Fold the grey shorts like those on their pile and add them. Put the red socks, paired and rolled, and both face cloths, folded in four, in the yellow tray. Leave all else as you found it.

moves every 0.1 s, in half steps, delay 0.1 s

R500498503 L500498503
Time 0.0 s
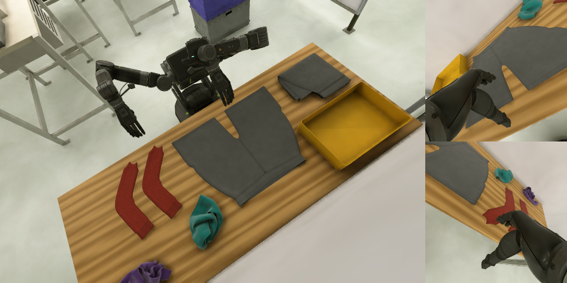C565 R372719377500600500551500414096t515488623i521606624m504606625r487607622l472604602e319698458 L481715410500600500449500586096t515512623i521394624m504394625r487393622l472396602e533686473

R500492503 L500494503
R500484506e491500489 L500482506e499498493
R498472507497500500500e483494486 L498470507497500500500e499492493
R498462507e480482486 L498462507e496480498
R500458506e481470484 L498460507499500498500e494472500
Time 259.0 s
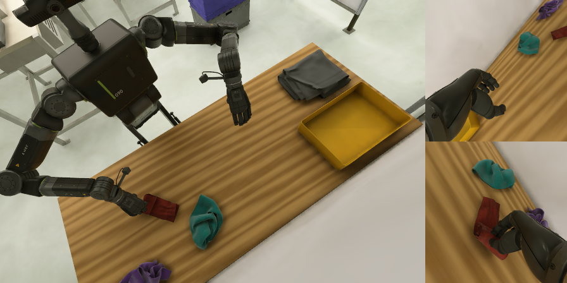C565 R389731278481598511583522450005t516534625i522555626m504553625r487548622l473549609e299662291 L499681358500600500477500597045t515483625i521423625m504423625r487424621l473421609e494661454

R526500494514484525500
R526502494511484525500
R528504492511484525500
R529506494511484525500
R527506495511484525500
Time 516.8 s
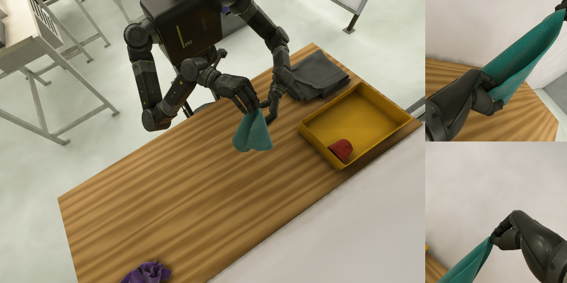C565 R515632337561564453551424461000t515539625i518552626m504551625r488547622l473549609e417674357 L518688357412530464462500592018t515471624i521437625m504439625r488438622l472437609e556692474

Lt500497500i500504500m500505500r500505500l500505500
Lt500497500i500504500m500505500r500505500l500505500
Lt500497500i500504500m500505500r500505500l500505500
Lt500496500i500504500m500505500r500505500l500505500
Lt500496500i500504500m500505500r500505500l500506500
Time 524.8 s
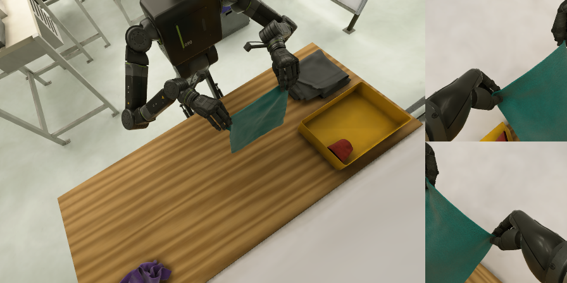C565 R493658338556571457556429457000t515539625i518552626m504551625r488547622l473549609e387685366 L545658372515571431485571569000t517461625i523449626m502453626r488453622l473451609e565684481

R492504512501500502500 L493506514503500500500
R484510524503500503500 L489514528506500500500
R481514530504500505500 L488516532506500500500
R482516528504500505500 L488518529506500500500
R485520523504500507500 L491524526506500500500
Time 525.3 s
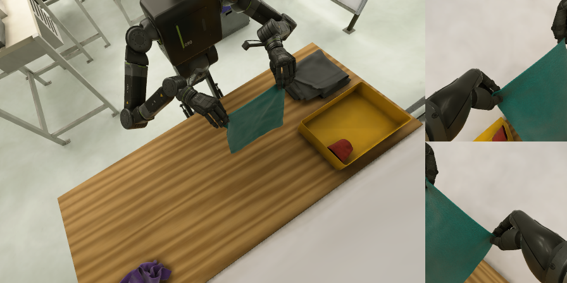C565 R489661344554573459558432455000t515539625i518552626m504551625r488547622l473549609e384687368 L543662377515573434484568572000t517461625i523449626m502453626r488453622l473451609e565684486

R489524518504500507500 L491528521507500502500
R492530509505500506500 L495530512507500502500
R495534504505500506500 L498534507507500502500
R498534501504500505500 L498534504506500500500e497502515
R502534499504500505500 L500536500506500500500
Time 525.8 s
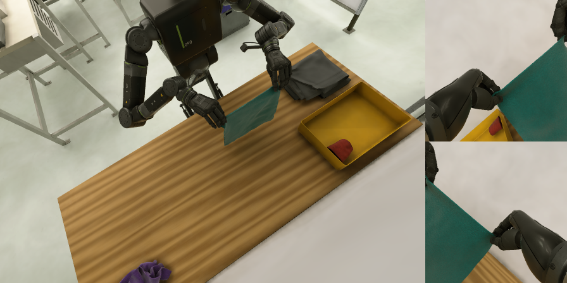C565 R488670346550578462562437453000t515539625i518552626m504551625r488547622l473549609e381688370 L542671381513577438483563576000t517461625i523449626m502453626r488453622l473451609e564686491

R505532493 L503534497506500500500
R508528485503500503500 L505532493504500502500
R512524480503500503500 L508528485504500502500
R515522477 L513524478
R515522477501500502500 L516522476503500500500
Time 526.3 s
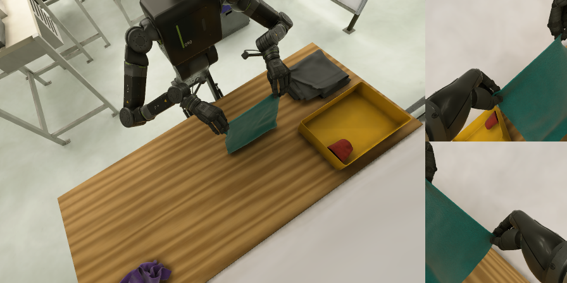C565 R490678342547580464564440451000t515539625i518552626m504551625r488547622l473549609e382690372 L544680378513580441483560578000t517461625i523449626m502453626r488453622l473451609e562688492

R513522478503500503500 L516522476503500500500
R513520478 L515522477503500500500
R513522478500500503500 L513522478503500500500
R513522478500500503500 L514522480503500500500
R513522478503500503500 L514524480503500500500
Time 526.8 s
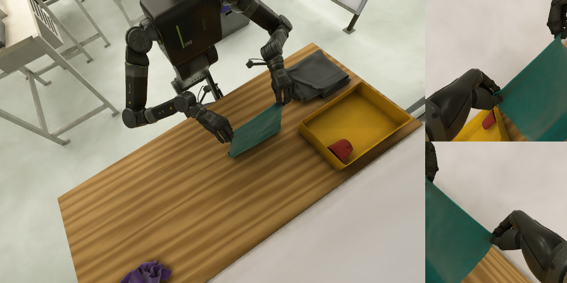C565 R495685335545582465566443450000t515539625i518552626m504551625r488547622l473549609e384691372 L548687371512582444482557580000t517461625i523449626m502453626r488453622l473451609e561689488

R513522478 L513524478503500500500
R513522478501500502500 L515522477503500500500
R513522478501500502500 L515522477503498500500
R513522478501500502500 L515522477
R513522478501500502500 L513522478503500500500
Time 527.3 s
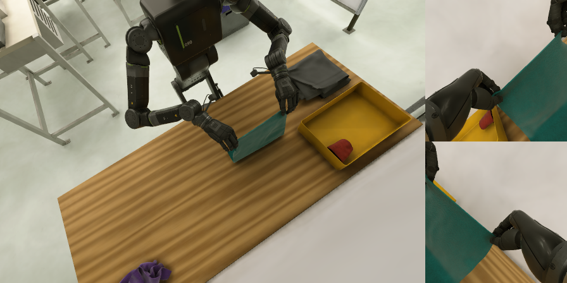C565 R498691330544583466567445450000t515539625i518552626m504551625r488547622l473549609e388692371 L552694365512583446482555581000t517461625i523449626m502453626r488453622l473451609e560690484

R514520480503500503500 L514522480
R514520480 L514522480501500502500
R513522478501500502500 L513522478503500500500
R513524478501500502500e512496492 L513522478503500500500
R513522478501500502500 L514522480503500500500
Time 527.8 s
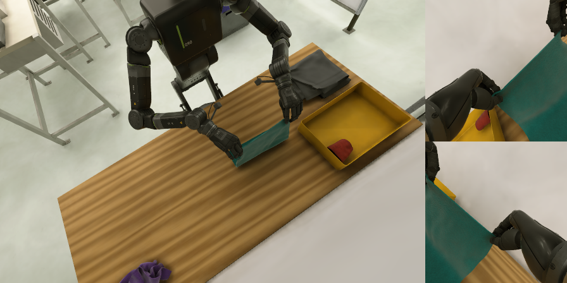C565 R502698324542585468568447449000t515539625i518552626m504551625r488547622l473549609e392691370 L556701358512585448481553583000t517461625i523449626m502453626r488453622l473451609e559690479

R512520480501500502500 L514522480503500500500
R512522480503500503500 L513522478503500500500
R513520478 L513522478503500500500
R513520478501500502500 L513522478
R513522481501500502500 L514522480503500500500
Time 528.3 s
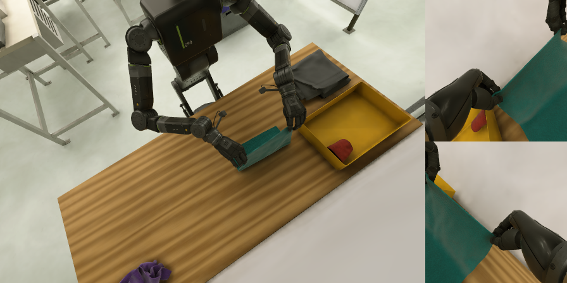C565 R506705317540587470569450448000t515539625i518552626m504551625r488547622l473549609e396691368 L560708351511587451481550584000t517461625i523449626m502453626r488453622l473451609e558690474

R513522481501500504500 L514522480503500500500
R513522478 L514522480503500500500
R513522478501500502500 L513522478503500500500
R512522480 L515520477503500500500
R513518481501500502500 L513520481
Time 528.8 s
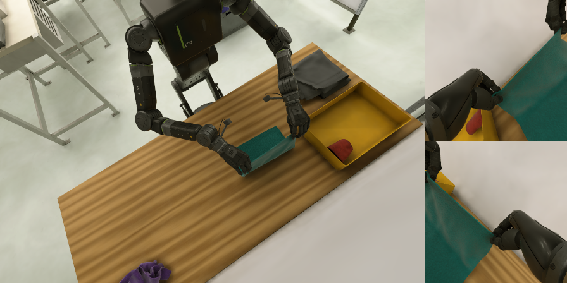C565 R510711311538588471570452447000t515539625i518552626m504551625r488547622l473549609e402690367 L564714346510588454481548586000t517461625i523449626m502453626r488453622l473451609e557689467

R507510489 L508512491501500502500
R500502497 L502502499
hold
hold
hold
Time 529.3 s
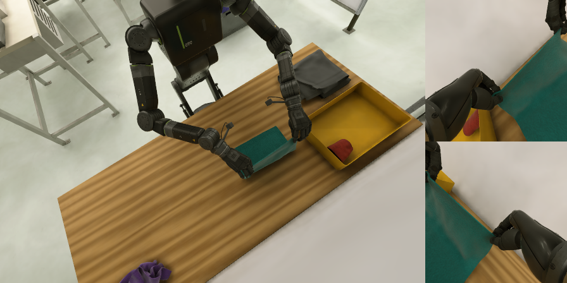C565 R511713310538588471570453447000t515539625i518552626m504551625r488547622l473549609e403690366 L565716344510588454481547586000t517461625i523449626m502453626r488453622l473451609e557689466

hold
hold
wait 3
R492500512499500498500 L493502514497500500500
R484506524497500497500 L487506524496500498500
R481508530496500495500 L482508528493500498500e492518531
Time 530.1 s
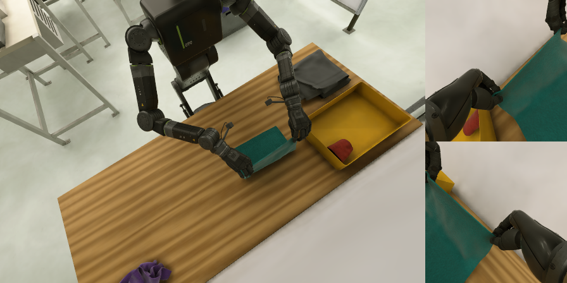C565 R510714311538588471570452447000t515539625i518552626m504551625r488547622l473549609e401691368 L564717346510588453481548586000t517461625i523449626m502453626r488453622l473451609e556691469

R481508527495500494500 L482508528493500498500e491518529
R482510526495500494500 L484512527493500498500e486520530
R482514526496500495500 L482514526493500498500e485522529
R484512524496500495500 L484512524493500498500
R484514524498500494500 L485512526494500500500
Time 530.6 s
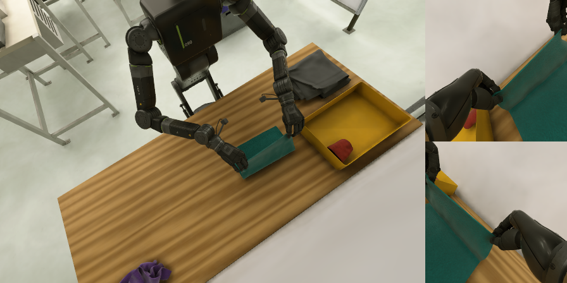C565 R506717318542585467568447449000t515539625i518552626m504551625r488547622l473549609e395697375 L560720352511584448482554582000t517461625i523449626m502453626r488453622l473451609e553696477

R484514524498500494500 L485514526494500500500
R484514524496500495500 L484516524496500498500
R484516524 L484518524496500498500
R485518523497500497500 L485516523493500498500
R485518523496500495500 L485518523
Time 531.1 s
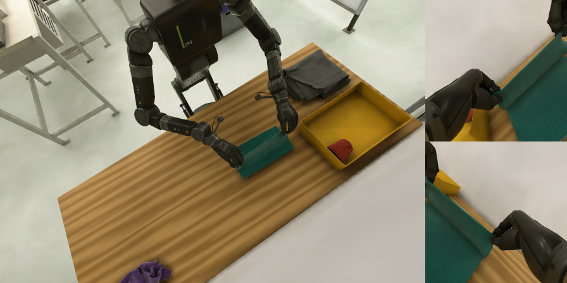C565 R502721324546582465565443451000t515539625i518552626m504551625r488547622l473549609e391702383 L556725359512582444482558580000t517461625i523449626m502453626r488453622l473451609e547702485

R485520523496500495500 L487518522496500498500
R486520520496500495500 L487518522494500500500
R486520520497500497500 L487520522494500500500
R487520519497500497500 L487522519496500498500
R489520518497500497500 L489522518496500498500
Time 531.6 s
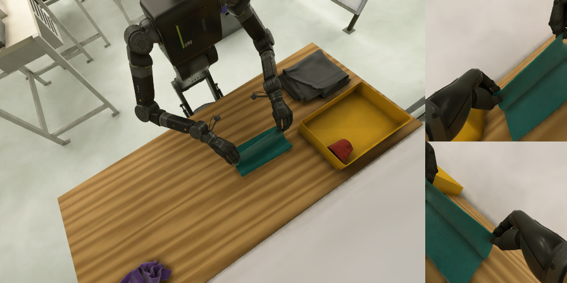C565 R498727330549579463563439452000t515539625i518552626m504551625r488547622l473549609e388707392 L552730364513579440483562577000t517461625i523449626m502453626r488453622l473451609e540706491

R493514511497500497500 L493514511
R497504503
hold
hold
hold
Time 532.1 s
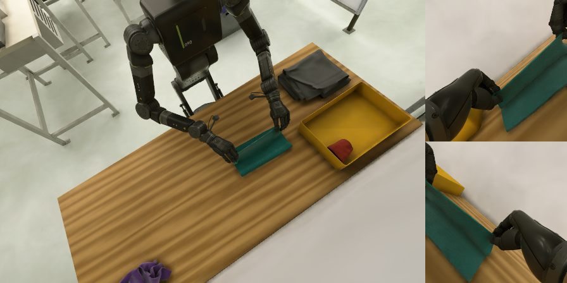C565 R497730331550578461562437453000t515539625i518552626m504551625r488547622l473549609e387708395 L551733366513578439483563576000t517461625i523449626m502453626r488453622l473451609e538707492

R498498501
hold
L500498500
hold
L500498500
hold
R498500501
R495506507 L500502503497500500500
R492512512499500498500 L498508504
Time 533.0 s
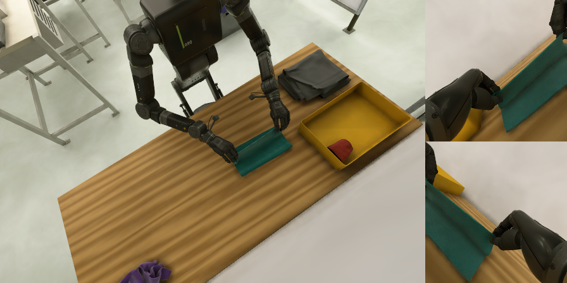C565 R497730332550578462562437453000t515539625i518552626m504551625r488547622l473549609e387708396 L551733366513577438483563576000t517461625i523449626m502453626r488453622l473451609e538708492

R490514516 L497512505
R490514516499500498500 L498510507499500498500
R490514513 L498510507497500500500
R489516515499500498500 L500510506497500500500
R489516515497500497500 L498510504497500500500
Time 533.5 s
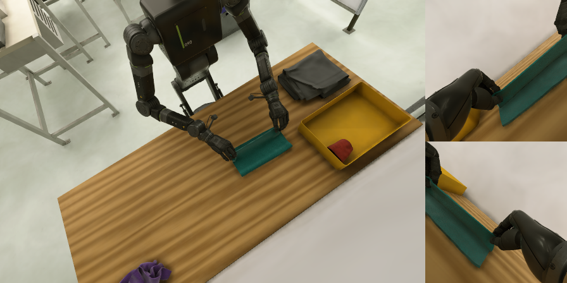C565 R494735337551576460561435454000t515539625i518552626m504551625r488547622l473549609e385711402 L551736367514576436483565574000t517461625i523449626m502453626r488453622l473451609e534709493

R490514516 L497512505
R492514515499500498500 L498512507499500498500
R490514513 L500510506
R489516515499500498500 L500510506497500500500
R490514513 L498510504
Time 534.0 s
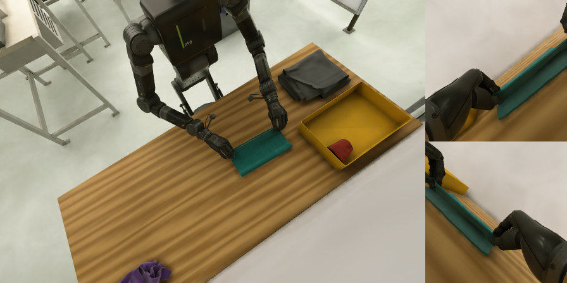C565 R492739340552575459560434455000t515539625i518552626m504551625r488547622l473549609e385712409 L550739369514575435484566573000t517461625i523449626m502453626r488453622l473451609e531710494

R495508510500500497500 L500506503
R497502503 L501500502499500498500
hold
hold
R502498499t503529487 L503498497t502473488m503507495
